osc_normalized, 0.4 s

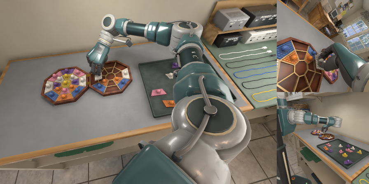R 536 -217 876, 16 30 -94, -41 89 22, 7, tips 15 33 124, 24 54 126, 6 57 125, -10 43 55, -22 42 51. Base. Head -46 57. Camera 102 -55 1344, 37 -39 -84, -72 -69 0

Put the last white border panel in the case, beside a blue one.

[0.150, 0.119, -0.024, 0.018, -0.004, 0.003, 1.00, 0.000, 0.000, 0.000, 0.000, 0.000, 0.000, 0.000, 0.000, 0.000, 0.000, 0.000, 0.000, 0.000, 0.000, 0.000, 0.000, 0.000, 0.000, 0.000, 0.000]
